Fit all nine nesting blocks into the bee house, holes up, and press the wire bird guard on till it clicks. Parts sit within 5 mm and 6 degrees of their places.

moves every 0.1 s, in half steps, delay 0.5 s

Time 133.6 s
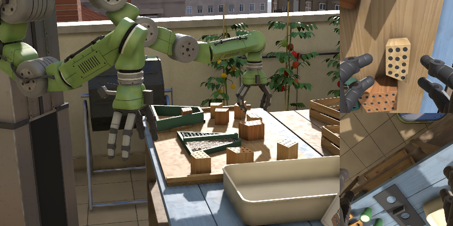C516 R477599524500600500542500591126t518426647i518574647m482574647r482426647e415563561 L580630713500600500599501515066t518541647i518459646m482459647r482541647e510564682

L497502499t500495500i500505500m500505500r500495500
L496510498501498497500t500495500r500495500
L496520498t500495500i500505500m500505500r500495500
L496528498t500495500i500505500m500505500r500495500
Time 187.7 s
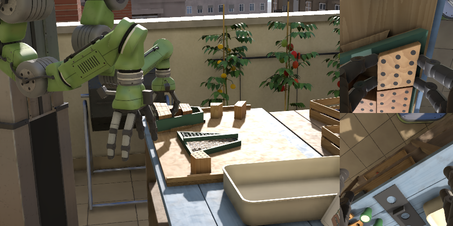C516 R477599524500600500542500591126t518426647i518574647m482574647r482426647e415563561 L492635726500600500402500481051t518535646i518468646m482466646r482533647e454582660

L497498499t500502500i500498500m500498500r500502500
L497492499t500508500i500490500m500491500r500510500
L500480500t500507500
L504462499502504499500m500494500
L512452497500508500500
L534462490500518500500
L562478481499532498500
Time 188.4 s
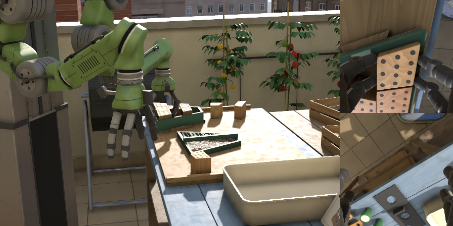C516 R477599524500600500542500591126t518426647i518574647m482574647r482426647e415563561 L492635726500600500402500481059t518539646i518464646m482462646r482537647e453582660

L590492473499546498500
Re500498500 L610498467498556501500e542504528
L619500459500562500500
L623500454499564498500
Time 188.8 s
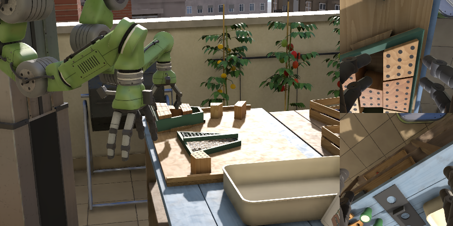C516 R477599524500600500542500591126t518426647i518574647m482574647r482426647e415563561 L496627725500600500401500488071t518544646i518457646m482456646r482544647e455579661

L618500447499564498500
L615498442499564498500
L609498434499562498500
L604496425498562497500
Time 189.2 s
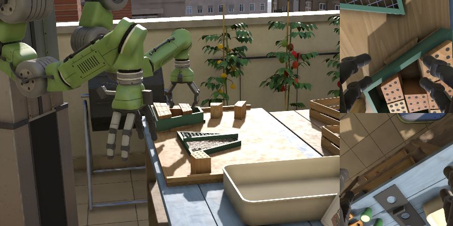C516 R477599524500600500542500591126t518426647i518574647m482574647r482426647e415563561 L517626718499600500404499527071t518544646i518457646m482456646r482544647e463579667

L595496415498564497500
L584498405501564497500
L565498391501564497500
L544498381499564498500
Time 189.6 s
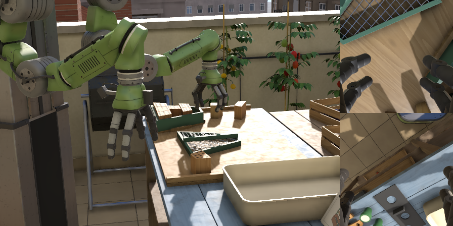C516 R477599524500600500542500591126t518426647i518574647m482574647r482426647e415563561 L543626706499600500426499567071t518544646i518457646m482456646r482544647e477577669

L519496375498562497500e506510458
L496498373499562498500e489516457
L473498374499564498500e473518458
L456496378497564499500e462516460
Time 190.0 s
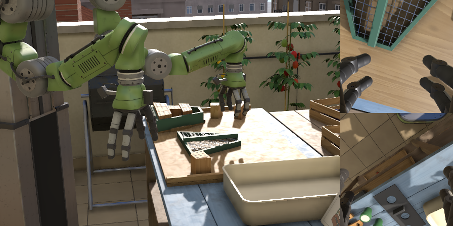C516 R477599524500600500542500591126t518426647i518574647m482574647r482426647e415563561 L561626686499600500465499593071t518544646i518457646m482456646r482544647e488575665

L441498383498562501500e452516467
L432498389498562501500e448514472
L424500394498564501500e444514477
L417500399498564501500e443514482
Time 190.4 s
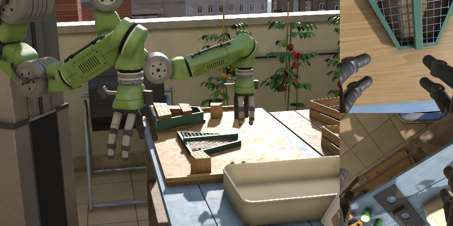C516 R477599524500600500542500591126t518426647i518574647m482574647r482426647e415563561 L561626656500600500517500599071t518544646i518457646m482456646r482544647e486578656

L411498403498562501500e441512490
L408498407498562501500e446508494
L411500415498560501500e453506497
L419502426498552501500e462506501
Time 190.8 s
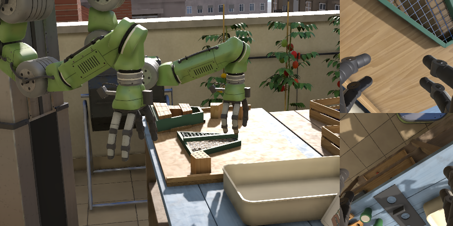C516 R477599524500600500542500591126t518426647i518574647m482574647r482426647e415563561 L549626635500600500554500584071t518544646i518457646m482456646r482544647e475581650

L439510447498538501500e475508502
L459520467498526501500e485510503
Re500500500 L479522485499514503500e492512503
L492516495
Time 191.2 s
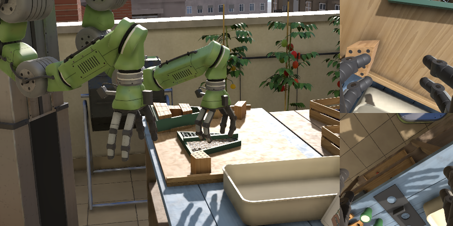C516 R477599524500600500542500591126t518426647i518574647m482574647r482426647e415563561 L530625615501600500586499551071t518544646i518457646m482456646r482544647e463583648

L498508501
hold
hold
hold
